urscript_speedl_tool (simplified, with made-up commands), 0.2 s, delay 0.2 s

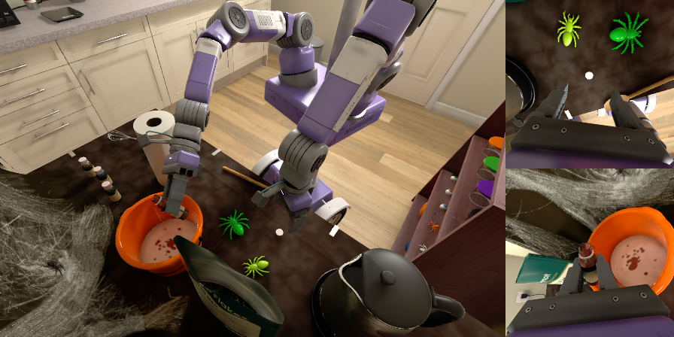R -178 457 281, -17 49 -86, -60 64 48, 27. L 92 533 314, -2 100 1, -34 -2 94, 78. Camera 646, 1 75 66, 100 -1 0

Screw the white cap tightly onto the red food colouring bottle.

right: speedl(in_tool([0.011, -0.001, -0.009, 0.14, 0.27, -1.12]), a=5)
right: rq_move(209)
left: speedl(in_tool([0.012, 0.001, 0.071, 0.00, 0.00, 0.00]), a=5)
left: rq_move(129)
